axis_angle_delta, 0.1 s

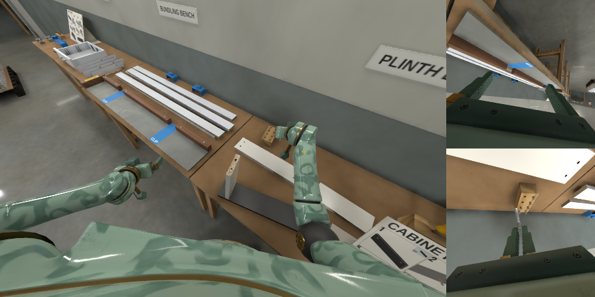R 610 -184 180, 73 0 -68, 1 100 0, 9. L 389 385 144, 79 21 -57, -27 96 -2, 110. Base. Head 9 53. Camera 108 14 671, 60 9 -80, 16 -99 0

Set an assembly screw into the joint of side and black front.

right position: -0.2 -0.1 0.1; rotation: 0.56 -0.81 0.17 0.2; gripper: 0.0
left position: -0.2 -0.1 0.1; rotation: 0.62 -0.79 0.04 0.2
base: -2.4 -2.1 0.0
